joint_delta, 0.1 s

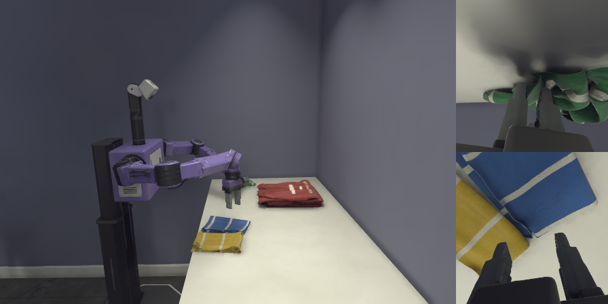R joints 102 44 80 98 -48 -106 -55, 520 -177 938, 0 0 -100, 63 78 0, 50. L joints 82 52 76 98 -94 -124 -21, 541 392 832, 20 73 -66, -92 38 14, 14. Torso joints 701. Base. Camera 559 -1463 1456, -4 98 -21, 100 4 -3

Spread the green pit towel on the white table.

L501500500500501499500494 B500500500
